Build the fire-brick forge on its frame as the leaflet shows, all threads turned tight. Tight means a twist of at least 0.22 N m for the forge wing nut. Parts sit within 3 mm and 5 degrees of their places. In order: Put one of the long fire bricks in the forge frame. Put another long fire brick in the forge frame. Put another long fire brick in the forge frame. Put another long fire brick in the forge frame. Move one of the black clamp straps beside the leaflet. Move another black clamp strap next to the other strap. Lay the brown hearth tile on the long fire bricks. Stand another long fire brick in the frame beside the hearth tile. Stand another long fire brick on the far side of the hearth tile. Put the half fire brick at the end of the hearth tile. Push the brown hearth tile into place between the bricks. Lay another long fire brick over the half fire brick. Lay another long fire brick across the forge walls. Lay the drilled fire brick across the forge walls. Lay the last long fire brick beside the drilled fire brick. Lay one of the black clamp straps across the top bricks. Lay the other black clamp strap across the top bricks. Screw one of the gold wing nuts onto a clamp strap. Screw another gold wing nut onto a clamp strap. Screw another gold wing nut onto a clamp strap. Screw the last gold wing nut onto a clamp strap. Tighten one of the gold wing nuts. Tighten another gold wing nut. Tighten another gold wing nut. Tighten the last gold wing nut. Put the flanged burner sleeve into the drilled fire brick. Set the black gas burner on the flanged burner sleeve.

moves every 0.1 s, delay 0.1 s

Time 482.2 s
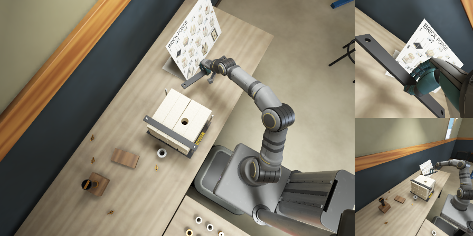C574 R540758388500600500444500583024t512519604i517556605m503557605e593685304

R483458462500526500500
R483460461500526500500
R483462462500526499500
R483464462500526499500
R484466462501527499500t501524492i500484495
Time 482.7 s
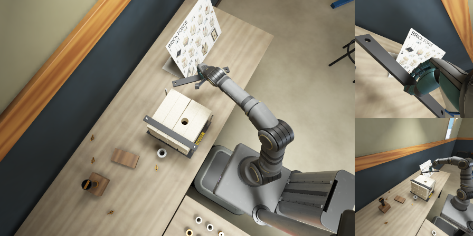C574 R533742373500600500476500597024t512519604i517556605m503557605e585676286

R484467462501527500500
R483469462501526500500
R484472463500526500500
R484476464500526500500
R485483466500526500500
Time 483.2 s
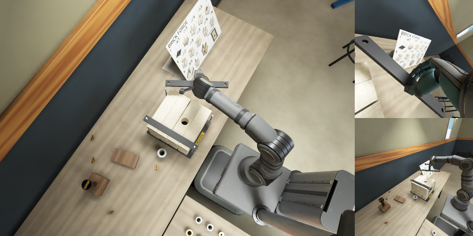C574 R527731360501600501508499600024t511520604i518556606m503557605e583674278

R485491468500526500500
R489511475499524499500
R492531483499521499500
R496543491499516499500
R499542496500511500500
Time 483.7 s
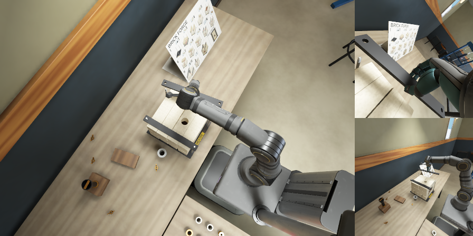C574 R521730347501600500544499590024t511520604i518556606m503557605e577676279

R500529499
R501515500t504524493
hold
hold
hold
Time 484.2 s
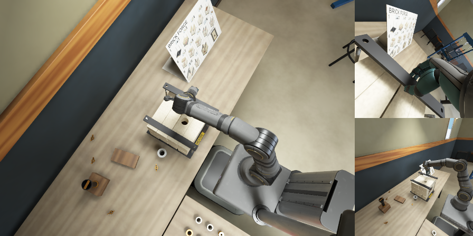C574 R520742346501600500553499585024t512520604i518556606m503557605e573678281

hold
hold
hold
R501496501
hold
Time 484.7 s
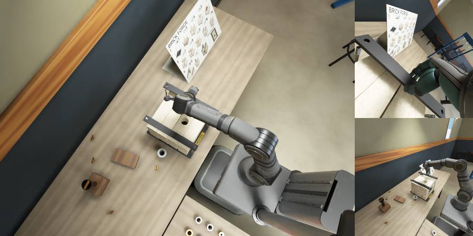C574 R520742346501600500553499585024t513520605i518556606m503557605e573678281

hold
hold
hold
R498499497
R496501493499501500500
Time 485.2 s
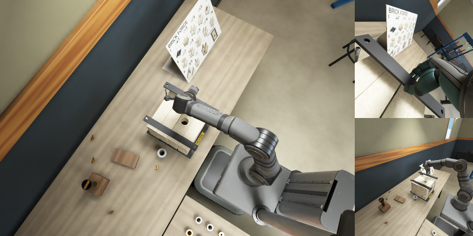C574 R521742346501600500553499585024t513520605i518556606m503557605e573678281

R495503491
R495503492500500501500
R497502495
hold
R500498499
